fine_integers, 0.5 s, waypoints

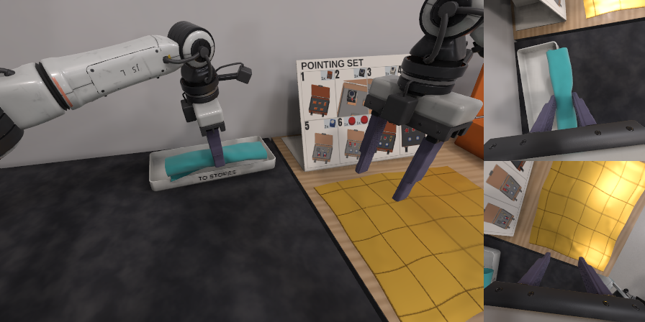R 518 -180 142, 0 0 -100, -83 -56 0, 70. L 615 151 91, 20 -6 -98, -88 -44 -16, 40. Base. Camera 157 14 418, 80 13 -59, 16 -99 0
51750,-18041,14173,-27744,14723,23,7038,61465,15063,9113,-25959,16315,-3118,3984,0,0,0

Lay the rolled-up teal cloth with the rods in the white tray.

51730,-18032,14188,-27739,14720,29,7038,67418,18023,6105,-25512,16107,-3555,3310,-1,1,3
